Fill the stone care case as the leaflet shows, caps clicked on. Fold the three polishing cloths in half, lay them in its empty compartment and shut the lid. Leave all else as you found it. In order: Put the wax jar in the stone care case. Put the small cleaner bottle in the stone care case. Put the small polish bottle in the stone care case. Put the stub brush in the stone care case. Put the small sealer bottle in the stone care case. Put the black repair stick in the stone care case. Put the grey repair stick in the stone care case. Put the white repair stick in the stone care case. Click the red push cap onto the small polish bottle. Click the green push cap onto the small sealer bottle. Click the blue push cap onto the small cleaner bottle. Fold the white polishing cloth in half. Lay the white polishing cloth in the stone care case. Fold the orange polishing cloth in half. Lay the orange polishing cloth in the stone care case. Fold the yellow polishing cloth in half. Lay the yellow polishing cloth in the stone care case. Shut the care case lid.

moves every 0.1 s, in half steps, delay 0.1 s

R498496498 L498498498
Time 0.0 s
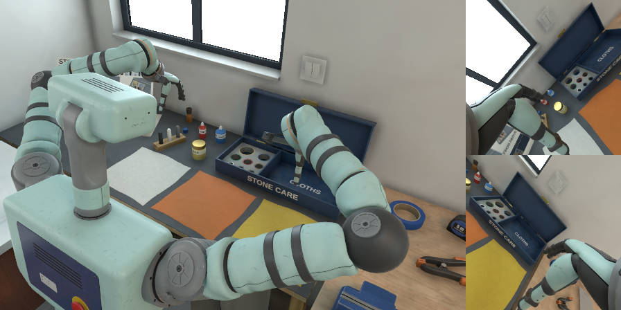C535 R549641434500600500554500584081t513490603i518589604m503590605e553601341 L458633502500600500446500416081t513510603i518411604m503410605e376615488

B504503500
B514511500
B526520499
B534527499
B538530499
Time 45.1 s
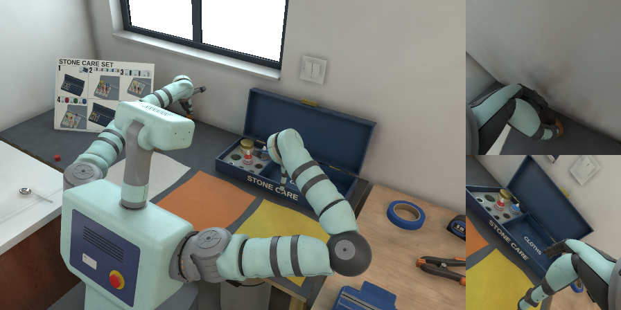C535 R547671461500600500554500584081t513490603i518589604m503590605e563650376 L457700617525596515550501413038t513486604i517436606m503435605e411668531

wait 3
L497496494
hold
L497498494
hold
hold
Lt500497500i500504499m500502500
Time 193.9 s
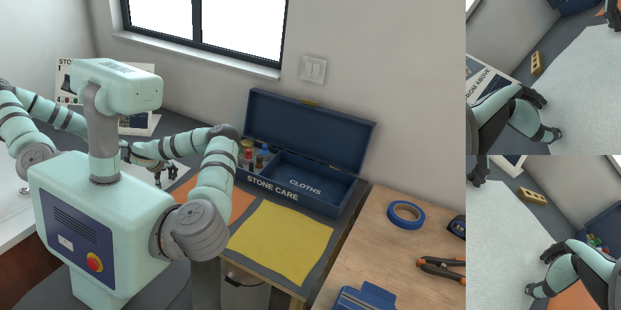C535 R447711505499600499553501585048t513510605i518569605m503571605e499638459 L404711534499600499448499415047t513488604i518429605m503429605e335624493

R499502496t501516498i500489499m500493500 Lt501483497i499513498m500508499
Rt502529494i500481497m500489499 Lt502470492i499521496m500512498
Rt503532490i500477495m500486498 Lt502470490i499523495m500514498
Rt499492501i500504501m500494501 L499500496t499511502i500496501m500503501
R499500494 Lm500498502
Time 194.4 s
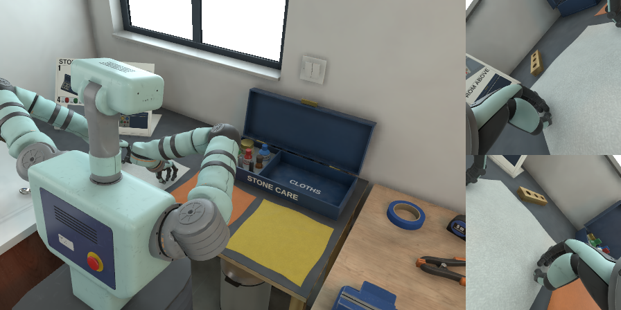C535 R447711506499600499553501585008t515537599i518550602m503563604e499638459 L404712534499600499448499415005t514462598i517449602m503439603e335624493

R499496496500500500500 L499496496500500500500
Li501492502m500496503
R502500500 Li501494501
Lm500496502
Lt500501500
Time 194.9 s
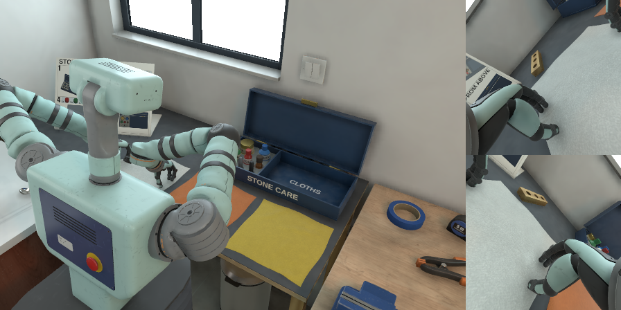C535 R447711505500600499553501585036t512515604i518564605m503564605e499638459 L404711534499600499448499415036t513485604i518435606m503438605e335624493

Lm500495501
Rt500501500i500499500m501498501 Lt500499500i499500500m500497501
Ri500498500 Li500502500m500498500
R500502498 Lm500498501
R500504498i500499500 Li500502500
Rm500499500 Li500502500
L500502498i500503500m500497501
R499502496t500501500i500498500m500497500 Lt500499500m500500501
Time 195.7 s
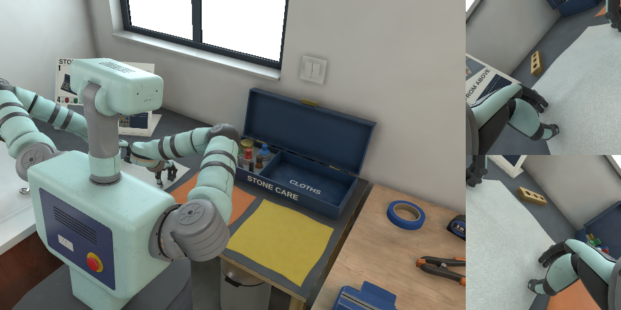C535 R447711506500600499553501585034t512516604i518562605m504562605e499638459 L404711534500600499448499415035t513484604i518436605m503438605e335624493

Rt500502500i500499500m500499500 Lt500497500m500501500
Rt501513498i500491499m500495499 L500500498t501484497i500511498m500505499
Rt500503500i500497500m500497500 Lt502473491i499519495m500509497
Rt501508499i500493499m500496500 Lt503470488i499522493m500511496
Rt502516495i500485496m500492498 L499500496t499509502i500497501m500498501
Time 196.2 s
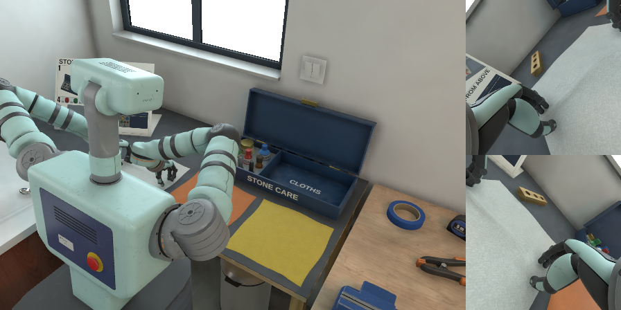C535 R448711506500600499553501585025t513523604i518560605m504560605e499637459 L404712534499600499448499415007t514466600i517449603m503444603e335624493

R499496496500500500500t502522492i500482494m500491497 L499496496t499520506i501489503
Rt502519493i499486495m500490497 Lt498523506i501487504m500493503
Ri499492498m500493499 Lt499510502i501488502m500494502
Li501490502
Rt501511496i500490497m500496500 Lm500496501
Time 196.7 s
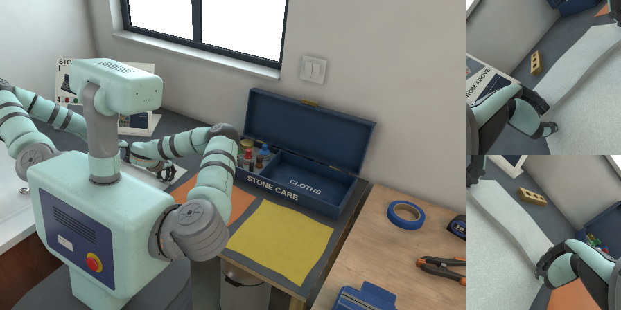C535 R447711505500600499553501585000t514537600i517548603m504550603e499637459 L404711533500600499448499415028t512482605i518442605m503442605e335624493

Rt501509497i500491497 Lt500499500i500492501
Rt500504499i500494498m500498500 Lm500497501
Rt500500501i500496500m500499501
Rt500498502i500497500m500500501 Lt500499500
Rt500498501i500498500 Lm500497502
R502502500t500497501i500499500m500501500 Lt501496499i500501500m500500501
R502508500t499492502i500504501m500504501 L500504500t501490498i500506499m500502499
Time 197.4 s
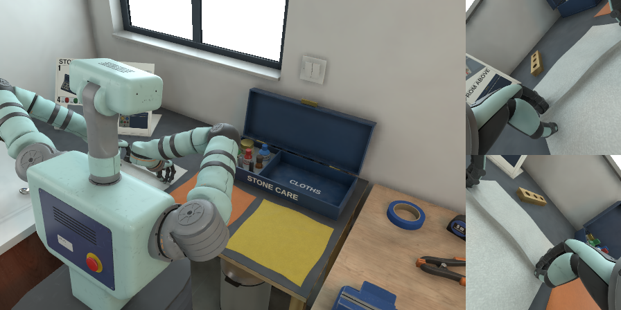C535 R448711506500600499553501585000t514535602i517547604m504549604e499637459 L404711533500600499448499415028t512480604i518439605m503441605e335624493

R500508498t499488502i501509501m500508501 Lt501485497i500511498m500504499
Rt499488502i501511501m500509501 L500504498t501487497m500503499
Rt500488502i501512502m500510502 Lt499506501i500500501m500498501
Rt500488502i500512502m500509502 Lm500497501
R499504496t500488502i500511502m500508502 L497504492
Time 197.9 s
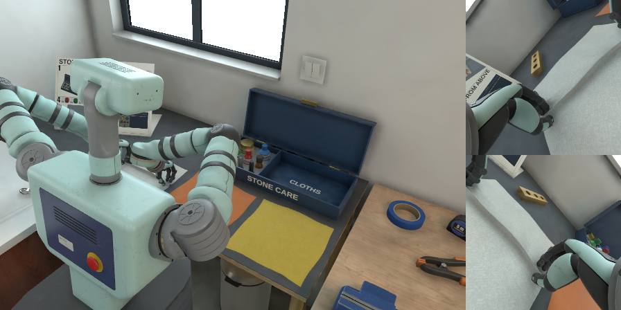C535 R447711505500600499553501585017t513525604i518554604m504556604e499638459 L404711534500600500448500415019t513474603i518442605m503443605e335624493

R499504494t500489501i500511501m500507502 L495504493
R497504492t500490501m500506502 L495504491i500501500
R497504492t500491501i500508501 L495506491
R496506490 L492506489i500504499
R494506489t500504499i500499500m500501500 L492506487i500506498
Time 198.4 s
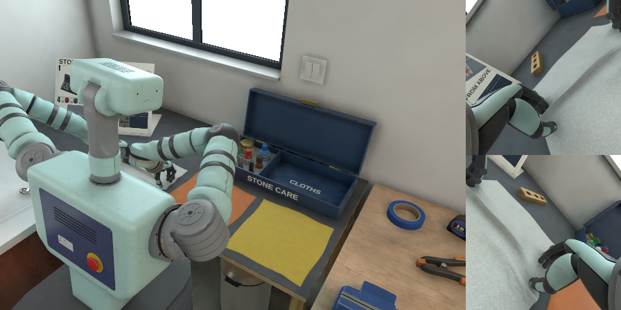C535 R447711504500600500553500585030t513519605i518562605m504561605e498637459 L403711532500600500448500415028t512479604i518436606m503441605e333626492

R494506487t501512497i500492498m500496499 L492506487i500508498
R494506487t501520494i500485497m500492498 L492504487i500511498m500501500
R494506485t503526490i499479494m500487497 L490504485i500511498
R491504483t502520492 L490504485i500506499m500504500
R492504485t499483505i500508503m500497501 L492504485m500506500
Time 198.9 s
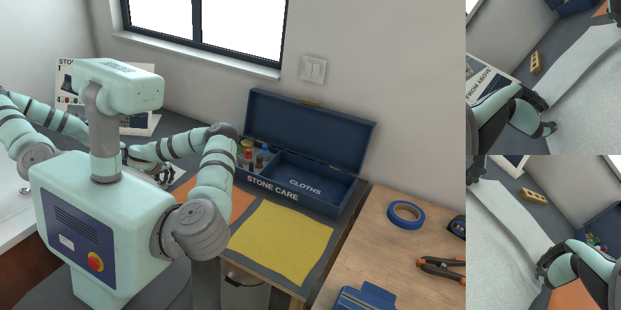C535 R445712502500600500553500585001t514539599i517551603m504554603e497637459 L402711531500600500448500415025t512479604i518445604m503438605e330628490

R494502489t499477506i501510503 L492504487i500502500
Rt498474506i501510503m500506503 Li500500501m500507500
Rt499486502i501509502m500504502 Li500497501m500509499
R500498500500500500500t499490501i501508502m500504502 L500498500500500500500i500496501m500510499
Lm500511499
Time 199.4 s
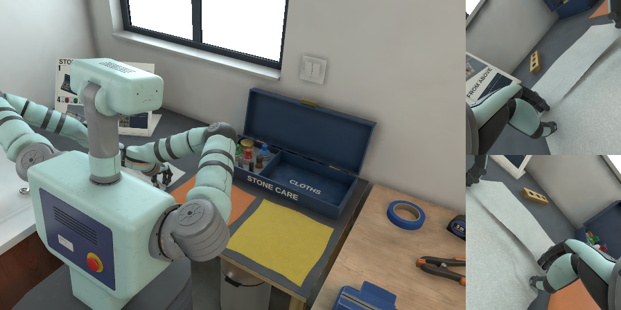C535 R444711501500600500553500585027t513518605i518558606m504557605e497636459 L401711530500600501448501415024t512479604i518445605m503441606e329628489

Ri501506501 L500498498
Rm500504501 Li500498500
Rt500504500 Li500499500m500501499
Rt500506500i500503500
Ri500502500 Lm501498499
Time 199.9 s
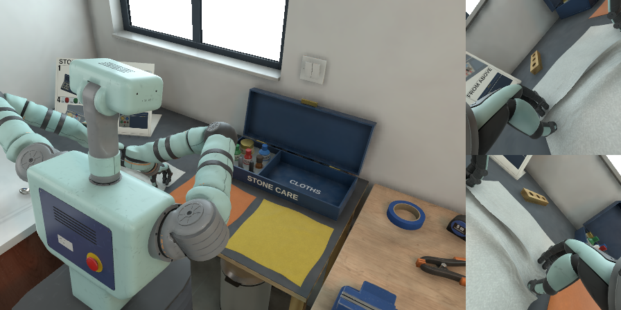C535 R444711501500600500553500585030t512517605i518561606m504559606e496636459 L401711530500600500448500415022t512479604i518442605m503447604e329628489

Lm500496500
Ri500501500 Lm500495501
Rt501502499
Ri500500499
Rt501502499
hold
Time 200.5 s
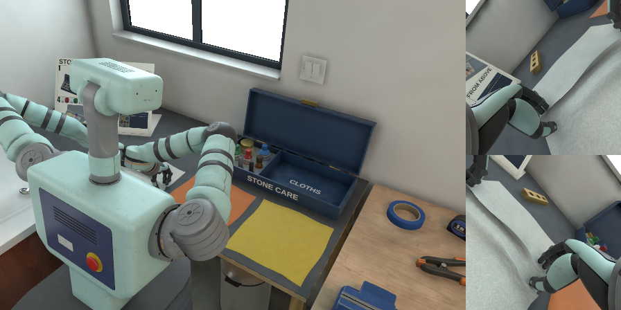C535 R444711501500600500553500585026t513521604i518560605m504558605e497636459 L401711530500600500448500415024t512479604i518442605m503443605e329628489

Ri500498500
R502500498502500500500t500499500 L500498498502500500500
R502502498506500497500 L500500498504500497500
R502504498506498497500e488492500 L499500496505500495500
Re490492500 Lm500498500
Rt499500501m499503500 Lt501501501m500499500e500502500
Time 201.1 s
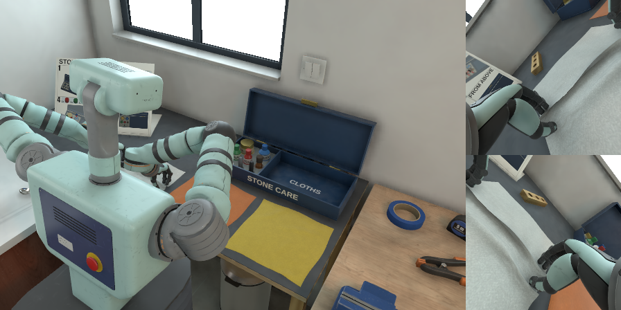C535 R444711501501600503552497585025t513521604i518558605m504559606e495634459 L401711530502600503448504415024t512479604i518442605m503442605e329628489

Rt499499501
hold
Lt501497500i500504500m500504500
Rm500498500 L500502498500500500500t501495500
Li500504500m500505500
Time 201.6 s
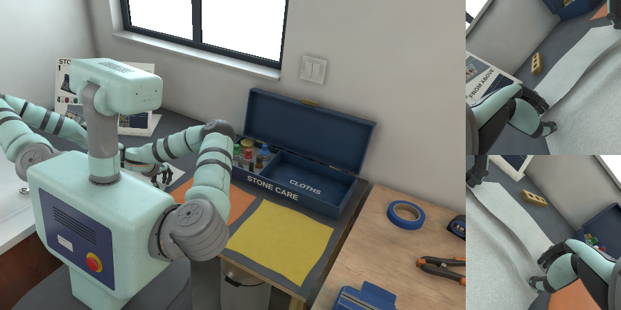C535 R444711501501600503552497585026t513521604i518558605m503561605e495635459 L401711530502600503448503415023t512478604i518444605m503443605e329629488

Li500505500m500505500
Rt498498501 Lt501500500m500505500
Rm501499500 Li500505500m500505500
Li500505500m500505500
Li500505500m500505500
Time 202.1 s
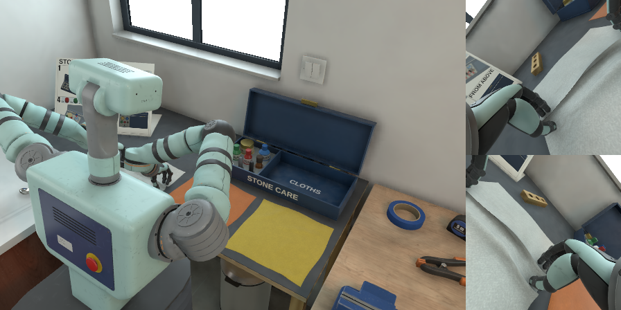C535 R444711501501600502552497585025t513521605i518558605m503559605e495635459 L401711530502600503447503415016t511478605i518450605m503450605e329629489

R502506498502500498500 Li500505500m500505500
Li500506500m500506500
Rt498498500 Li500506499m500504499
Li500508498m500501499
Rt498498500 Lt501494499i500504498m500504498
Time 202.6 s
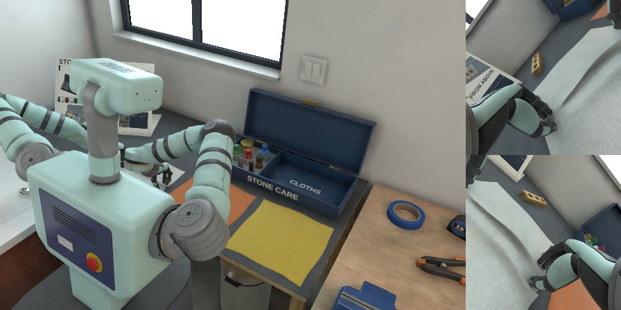C535 R444711501501600503552497585025t513521605i518558605m504558605e495634459 L402711530502600503447504415011t512479605i518457606m503453606e329629489

Lt502481495i499510496m500507497
Lt504471489i498516492m501511495
Rt498497500 Lt505467485i498517490m501511494
Li498516491m501511495
Lt505475487i498516490
